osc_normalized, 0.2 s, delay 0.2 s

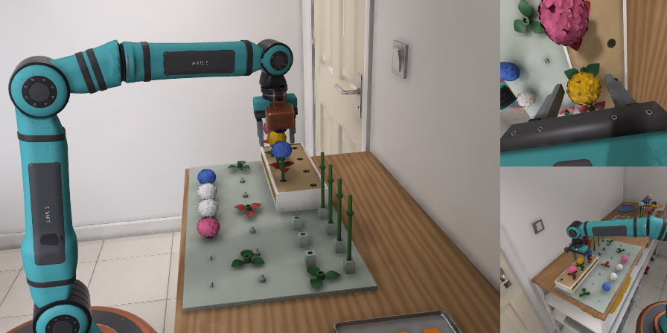R 657 195 142, 0 3 -100, 100 6 1, 72. Camera 572 -1054 595, 1 92 -39, 100 -3 -7

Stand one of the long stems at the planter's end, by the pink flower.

[0.001, -0.014, 0.152, 0.000, 0.000, 0.000, -0.30]
